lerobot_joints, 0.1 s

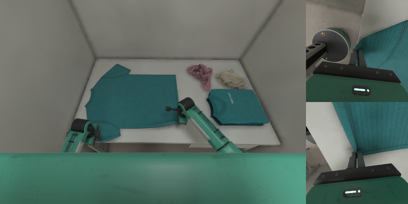R joints 12 19 -35 91 23 -91 -56, 483 -174 852, -1 0 -100, 100 -1 -1, 6. L joints -15 21 -3 109 19 -92 98, 361 340 861, 0 0 -100, 100 -1 0, 5. Torso joints 883. Base. Head 0 57. Camera 123 1 1660, 54 0 -84, 0 -100 0
{"right_j1.pos": 12.5, "right_j2.pos": 19.3, "right_j3.pos": -34.9, "right_j4.pos": 91.4, "right_j5.pos": 23.1, "right_j6.pos": -90.9, "right_j7.pos": -56.1, "right_grip.pos": 5, "left_j1.pos": -15.1, "left_j2.pos": 20.6, "left_j3.pos": -2.5, "left_j4.pos": 109.0, "left_j5.pos": 19.1, "left_j6.pos": -92.0, "left_j7.pos": 98.3, "left_grip.pos": 5, "t1.pos": 883.1, "forward.pos": 0.0, "left.pos": 0.0, "turn_left.pos": 0.0, "pan.pos": 0.1, "tilt.pos": 57.4}

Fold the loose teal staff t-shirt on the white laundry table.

{"right_j1.pos": 9.6, "right_j2.pos": 20.5, "right_j3.pos": -35.2, "right_j4.pos": 95.1, "right_j5.pos": 22.5, "right_j6.pos": -91.4, "right_j7.pos": -54.5, "right_grip.pos": 6, "left_j1.pos": -18.8, "left_j2.pos": 20.8, "left_j3.pos": -1.5, "left_j4.pos": 112.1, "left_j5.pos": 19.0, "left_j6.pos": -91.6, "left_j7.pos": 98.5, "left_grip.pos": 6, "t1.pos": 883.2, "forward.pos": 0.0, "left.pos": 0.0, "turn_left.pos": 0.0, "pan.pos": 0.1, "tilt.pos": 57.4}
